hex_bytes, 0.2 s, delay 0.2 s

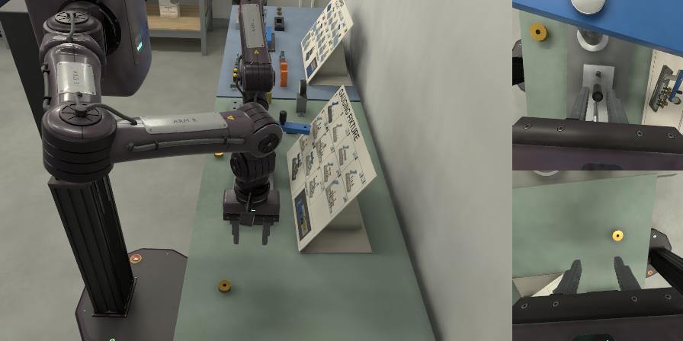R 6 711 632, 0 100 0, -100 0 2, 50. L 15 809 1053, 1 98 17, 100 0 -2, 26. Base. Camera 1754, 2 64 77, 100 -3 0

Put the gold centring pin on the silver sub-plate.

8038028048008008008C999C8266658017E1803ACC800800800
